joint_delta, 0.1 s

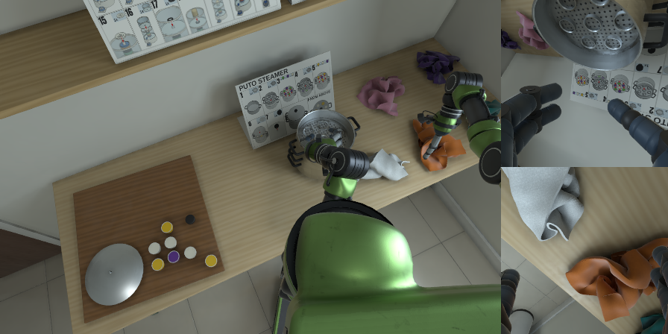R joints -4 58 21 3 -115 4, 695 -172 181, 7 1 -100, 100 0 7, 126, tips 0 -75 146, 12 74 147, -12 74 147. L joints -11 -6 135 -42 -95 -61, 535 223 332, 80 -5 -60, -15 95 -28, 45, tips 0 32 145, 12 -30 146, -12 -30 147. Torso joints 733. Base. Camera 13 306 1131, 41 13 -90, 21 -98 -5

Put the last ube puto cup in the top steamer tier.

R500501498500501500500 L623430550589490677501t500500500i500500500m500500500 B500500500
